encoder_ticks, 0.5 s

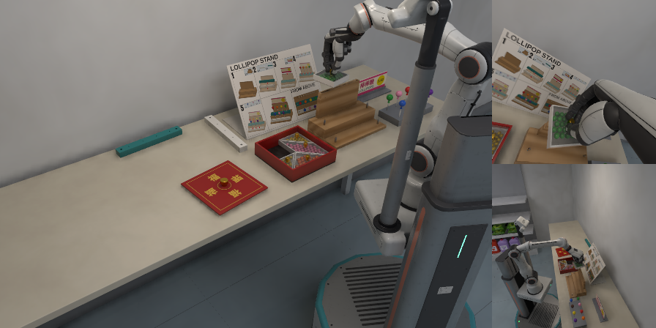R joints -30 -17 110 -30 59 7, 495 222 274, 4 1 -100, 98 21 4, 4, tips 21 53 176, 34 78 178, 9 78 177, -14 61 80, -31 59 73. Torso joints 387. Base. Camera -1148 765 1045, 80 -10 -58, -12 -99 1
1711,1851,3294,1707,2722,2128,4,21,53,176,34,78,178,9,78,177,-14,61,80,-31,59,73,387,0,0,2048

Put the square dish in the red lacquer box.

1468,1905,3248,1495,2849,2414,0,23,63,173,32,71,175,9,75,176,-14,61,79,-30,59,73,387,0,0,2048
